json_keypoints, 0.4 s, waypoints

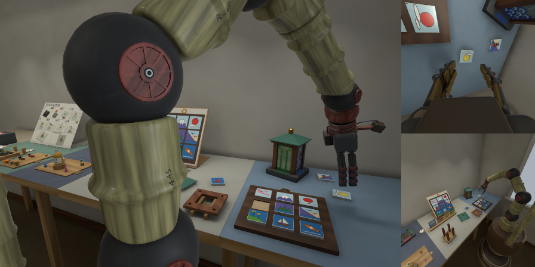R 548 -403 923, 35 -26 -90, 93 -3 37, 66. Base. Camera -169 -130 1210, 93 27 -24, 27 -96 -2
{"arm": {"points": [506.6, -371.6, 1031.3, 507.9, -401.7, 907.4, 588.1, -404.4, 938.9]}, "base": [0.0, 0.0, 0.000]}

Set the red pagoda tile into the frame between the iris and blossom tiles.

{"arm": {"points": [687.5, -402.8, 1027.5, 651.2, -404.8, 905.3, 737.1, -409.1, 910.2]}, "base": [-0.1, -0.1, 0.000]}
